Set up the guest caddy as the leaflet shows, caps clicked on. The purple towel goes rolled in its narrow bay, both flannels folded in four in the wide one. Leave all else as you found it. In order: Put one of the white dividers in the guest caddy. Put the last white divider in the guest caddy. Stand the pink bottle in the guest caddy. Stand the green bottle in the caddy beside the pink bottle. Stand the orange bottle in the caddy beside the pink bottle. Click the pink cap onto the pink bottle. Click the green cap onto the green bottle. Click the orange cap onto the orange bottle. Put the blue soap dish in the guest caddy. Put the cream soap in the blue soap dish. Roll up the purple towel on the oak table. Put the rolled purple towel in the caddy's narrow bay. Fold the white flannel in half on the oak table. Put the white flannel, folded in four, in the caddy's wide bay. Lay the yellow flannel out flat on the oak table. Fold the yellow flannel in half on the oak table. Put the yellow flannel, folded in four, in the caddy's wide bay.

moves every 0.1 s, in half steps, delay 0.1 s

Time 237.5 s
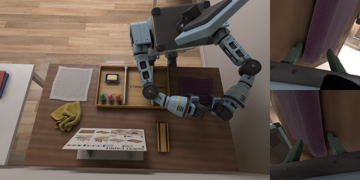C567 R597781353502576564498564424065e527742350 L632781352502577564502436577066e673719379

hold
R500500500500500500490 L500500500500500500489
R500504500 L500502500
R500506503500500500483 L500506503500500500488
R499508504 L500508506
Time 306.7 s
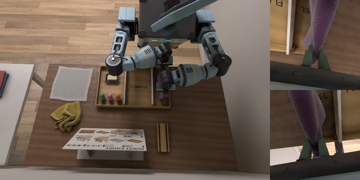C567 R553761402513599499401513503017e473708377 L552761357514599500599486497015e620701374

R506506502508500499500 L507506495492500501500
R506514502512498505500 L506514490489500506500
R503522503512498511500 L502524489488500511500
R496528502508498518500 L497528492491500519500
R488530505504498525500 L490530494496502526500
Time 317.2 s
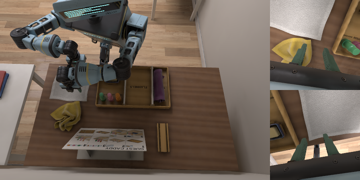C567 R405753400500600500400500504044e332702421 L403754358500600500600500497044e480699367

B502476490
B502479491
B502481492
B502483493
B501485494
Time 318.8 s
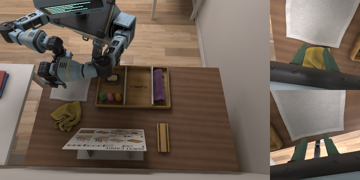C567 R386753406500600500400500508044e314702430 L382754365500600500600500492044e459699369

R500522500 L500524500
R501540499 L500542503
R501556499 L499556504
R503564500 L499566504500502500500
R503566497500502500500 L500570503e498530496
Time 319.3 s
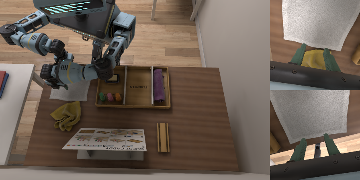C567 R387764406500600500400500508047e313710429 L382764365500600500600500492047e459706368

R503566497 L500570503e497528497
R501566499 L499568504
R501558499 L499560504500502500500
R501548499 L501550501
R500532500e500512500 L500532500
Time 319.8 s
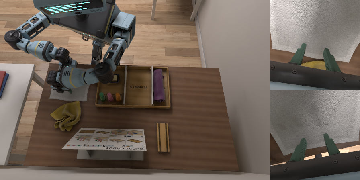C567 R387780405500600500400500509047e314718428 L382781366500600500600500490047e458713367

R500520500 L500520500
R500514500 L500516500
R501514501 L500514500
R500510500 L500510500
R500506500 L500506500
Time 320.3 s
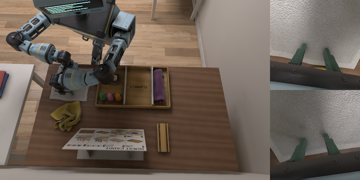C567 R387787405500600500400500509047e315721428 L382787366500600500600500490047e458717367

R500504500500500500497 L500504500500500500497
hold
hold
hold
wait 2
R499504501500500500494 L501504499500500500493
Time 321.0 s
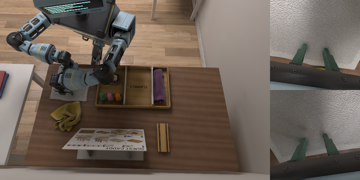C567 R387787405500600500400500509044e315721428 L382788366500600500600500490044e458717367

hold
hold
hold
R499504499501502499494 L501504501501500499495
hold
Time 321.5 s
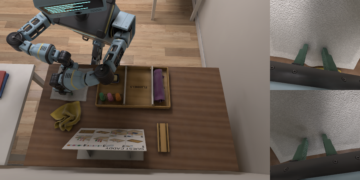C567 R387787405500600500400500510033e314721428 L382788366500600500600500490033e458717367

R500504500500500500500 L500504500
L500504500500500500500
R497504500501500501495 L500504500500500500495
hold
R500504500500500500500
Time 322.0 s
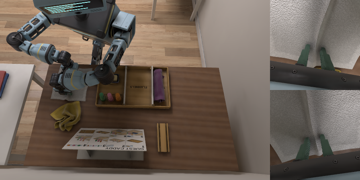C567 R387787405500600500400500510028e314721428 L382788366500600500600500490028e458717367

hold
R500504500500500500495 L501504499500500500495
hold
hold
hold
R497504500500500500495 L501504499500500500494
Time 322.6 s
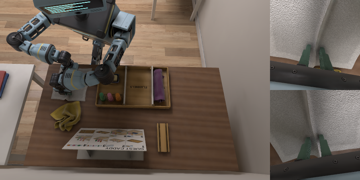C567 R387787405500600500400500510023e314721428 L382788366499600500600501490024e458717367

hold
hold
hold
R500504500501500501494 L500504500501500499495
hold
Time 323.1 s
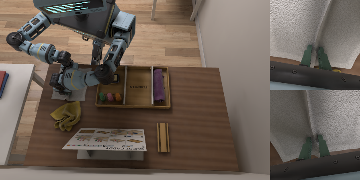C567 R387787405500600500400500510014e315721428 L382788366500600500600501490014e458717367

hold
hold
R500504500500500500493 L500504500500500500493
R500504500500500500493 L500504500500500500493
L503504500
hold
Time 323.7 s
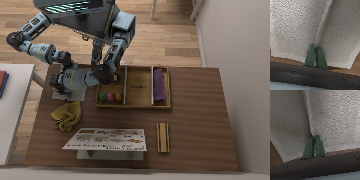C567 R387787405500600500400500510006e315721428 L382788366499600500599501490007e458717367

hold
R500504500500500500490
hold
hold
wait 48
R500498500 L501498499
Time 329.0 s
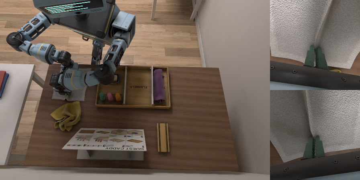C567 R387787405500600500400500510004e315721428 L382788366499600500599501490007e458717367

R499490501 L501490499
R497478500 L500478500
R497464500 L497464500500500500490e499472501
R497458500 L497458500e499470501
R494458500 L497456500
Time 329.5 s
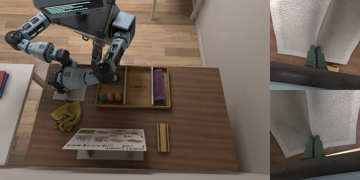C567 R387780405500600500400500510004e314718428 L381781366500600500599500490005e458712367

R490452499 L493452499500498500500
R484446500500498500500 L487446499
R480442501e484460518 L485442502500498500500
R477442501501498501500 L482440503500496500500
R475442502501496501500 L479440503
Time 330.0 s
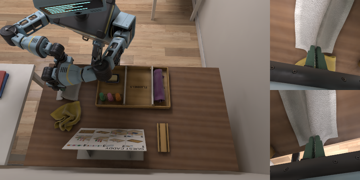C567 R382764405500600500400500508004e310708432 L378765366499600500600501492005e456706369

R470444500 L477444501501498499500
R462450501500496500500 L469450502500496500500
R453458501500496500500 L460460502e458476524
R448472502500496500500 L455472503500496500500
R446482503500496500500 L455482503500494500500
